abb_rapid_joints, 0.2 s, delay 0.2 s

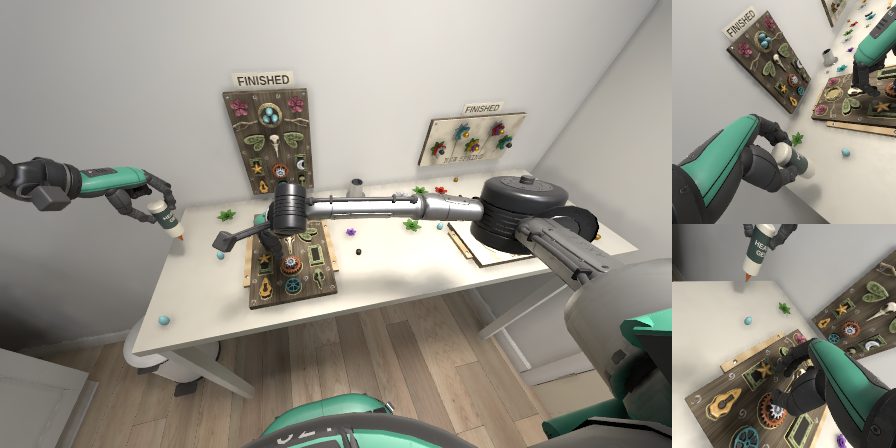R joints 75 26 -87 108 41 -70 63, 458 54 73, -2 1 -100, 91 41 -1, 25, tips 15 27 124, 24 67 125, 7 67 125, -10 40 66, -21 39 60. L joints 54 69 -47 99 93 -52 -20, 544 281 161, 14 -11 -98, -75 63 -18, 28, tips 15 -26 124, 24 -68 125, 6 -69 125, -10 -43 56, -22 -42 51. Torso joints 302. Base. Head -12 42. Camera 111 -17 499, 68 -15 -72, -21 -98 1
T_ROB_R: MoveAbsJ [75.3,26.4,-86.8,107.6,41.3,-70.2,62.5], vmax, fine, tool0;
T_ROB_R: g_MoveTo 24.9;
T_ROB_R: Set_thumb [14.7,26.9,124.0];
T_ROB_R: Set_index [23.7,66.5,125.1];
T_ROB_R: Set_middle [6.6,67.0,125.0];
T_ROB_R: Set_ring [-10.1,40.1,65.9];
T_ROB_R: Set_little [-21.4,39.0,59.8];
T_ROB_L: MoveAbsJ [54.1,69.3,-46.8,99.1,92.6,-51.9,-20.4], vmax, fine, tool0;
T_ROB_L: g_MoveTo 27.7;
T_ROB_L: Set_thumb [15.3,-25.6,124.4];
T_ROB_L: Set_index [24.3,-67.9,125.3];
T_ROB_L: Set_middle [6.2,-68.6,125.3];
T_ROB_L: Set_ring [-9.9,-43.0,55.5];
T_ROB_L: Set_little [-21.7,-41.7,51.0];
Set_torso [302.1];
Set_base [0.0,0.0,0.0];
Set_head [-12.0,42.1];

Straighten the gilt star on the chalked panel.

T_ROB_R: MoveAbsJ [74.5,16.8,-87.9,102.6,35.1,-83.3,80.8], vmax, fine, tool0;
T_ROB_R: Set_thumb [14.5,26.6,124.0];
T_ROB_R: Set_index [23.6,66.6,125.1];
T_ROB_R: Set_middle [6.6,66.7,125.8];
T_ROB_R: Set_ring [-10.1,40.1,66.0];
T_ROB_R: Set_little [-21.1,39.0,59.9];
T_ROB_L: MoveAbsJ [54.2,69.3,-46.7,99.2,92.7,-52.0,-20.3], vmax, fine, tool0;
T_ROB_L: g_MoveTo 12.9;
T_ROB_L: Set_thumb [15.8,-34.5,122.4];
T_ROB_L: Set_index [23.9,-63.9,124.4];
T_ROB_L: Set_middle [6.1,-65.3,124.3];
T_ROB_L: Set_ring [-10.0,-43.2,55.1];
T_ROB_L: Set_little [-21.1,-40.8,51.8];
Set_base [-0.1,0.1,0.0];
Set_head [-12.0,42.0];
